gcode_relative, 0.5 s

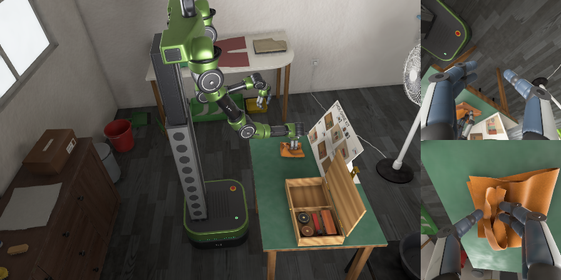R 546 5 805, 1 14 -99, -8 -99 -14, 27, tips 0 -22 146, 12 22 147, -12 21 147. L 422 309 911, 0 0 -100, 79 61 0, 46, tips 0 32 146, 12 -31 147, -12 -31 146. Base. Camera 128 -1340 2151, -5 74 -67, 99 -4 -11

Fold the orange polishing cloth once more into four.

T1 G91 G1 X3.8 Y33.7 Z8.6 A3.0 B-0.5 C0.0 S41.2
T1 M100 (thumb) 0.0 -9.8 -0.4
T1 M100 (index) 0.0 11.1 -0.3
T1 M100 (middle) 0.0 10.2 0.1
T2 G91 G1 X0.0 Y0.0 Z0.0 A0.0 B0.0 C0.0 S45.7
